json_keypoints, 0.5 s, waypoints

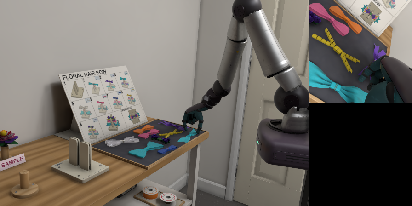R 422 -187 26, 0 0 -100, 95 -30 0, 27, tips 15 18 124, 15 76 125, 6 44 74, -10 40 66, -22 39 60. Base. Camera 246 1155 489, 25 -94 -25, -96 -27 5
{"arm": {"points": [421.8, -186.8, 146.4, 399.0, -179.9, 26.5, 444.0, -194.0, 26.4], "thumb": [15.1, 17.7, 124.4], "index": [15.4, 76.1, 125.3], "middle": [6.0, 43.7, 74.3], "ring": [-10.0, 39.8, 66.0], "little": [-21.5, 38.9, 59.7]}, "base": [0.0, 0.0, 0.000]}

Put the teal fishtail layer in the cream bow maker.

{"arm": {"points": [416.5, -185.6, 142.3, 394.7, -178.9, 22.4, 437.6, -192.3, 22.3], "thumb": [15.2, 19.1, 124.4], "index": [14.9, 74.4, 125.2], "middle": [6.2, 43.6, 74.7], "ring": [-10.0, 39.9, 66.0], "little": [-21.6, 39.1, 59.5]}, "base": [0.0, -0.2, 0.000]}
